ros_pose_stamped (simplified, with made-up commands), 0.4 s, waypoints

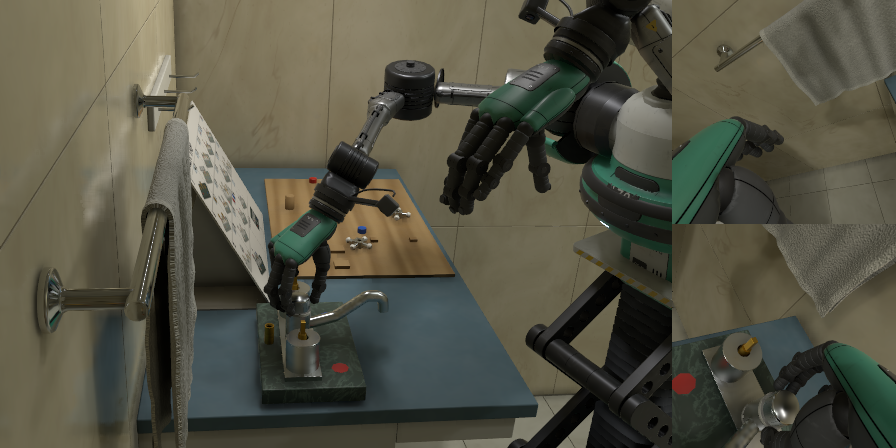R 618 -142 102, -1 -2 -100, 97 24 -1, 38, tips 16 20 125, 23 73 126, 7 74 125, -10 41 63, -22 39 57. L 561 206 403, 0 0 -100, -100 0 0, 96, tips 15 12 123, 21 -106 124, 4 -106 125, -13 -107 122, -28 -104 102. Base. Camera 1053 780 669, -43 -81 -39, -89 45 5
right_pose: {position: {x: 0.6178, y: -0.1417, z: 0.1017}, orientation: {x: 0.617, y: 0.787, z: -0.010, w: 0.001}}
right_gripper: {position: 0.0376}
right_thumb: {thumb_x: 0.0156, thumb_y: 0.0204, thumb_z: 0.1246}
right_index: {index_x: 0.0234, index_y: 0.0726, index_z: 0.1256}
right_middle: {middle_x: 0.0067, middle_y: 0.0735, middle_z: 0.1252}
right_ring: {ring_x: -0.0099, ring_y: 0.0408, ring_z: 0.0633}
right_little: {little_x: -0.0217, little_y: 0.0395, little_z: 0.0568}
left_pose: {position: {x: 0.5606, y: 0.2057, z: 0.4027}, orientation: {x: 0.707, y: -0.707, z: -0.002, w: 0.001}}
left_gripper: {position: 0.0960}
left_thumb: {thumb_x: 0.0151, thumb_y: 0.0120, thumb_z: 0.1231}
left_index: {index_x: 0.0211, index_y: -0.1057, index_z: 0.1242}
left_middle: {middle_x: 0.0040, middle_y: -0.1062, middle_z: 0.1253}
left_ring: {ring_x: -0.0125, ring_y: -0.1069, ring_z: 0.1215}
left_little: {little_x: -0.0281, little_y: -0.1044, little_z: 0.1022}
base: {forward: 0.0000, left: 0.0000, turn_left: 0.000}

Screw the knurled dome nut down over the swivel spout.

right_pose: {position: {x: 0.6192, y: -0.1422, z: 0.1024}, orientation: {x: 0.319, y: 0.948, z: -0.005, w: -0.001}}
right_gripper: {position: 0.0381}
right_thumb: {thumb_x: 0.0154, thumb_y: 0.0202, thumb_z: 0.1246}
right_index: {index_x: 0.0232, index_y: 0.0722, index_z: 0.1256}
right_middle: {middle_x: 0.0067, middle_y: 0.0737, middle_z: 0.1251}
right_ring: {ring_x: -0.0100, ring_y: 0.0405, ring_z: 0.0654}
right_little: {little_x: -0.0209, little_y: 0.0388, little_z: 0.0596}
left_pose: {position: {x: 0.5604, y: 0.2060, z: 0.4022}, orientation: {x: 0.707, y: -0.707, z: -0.002, w: 0.001}}
base: {forward: -0.0001, left: -0.0001, turn_left: 0.000}
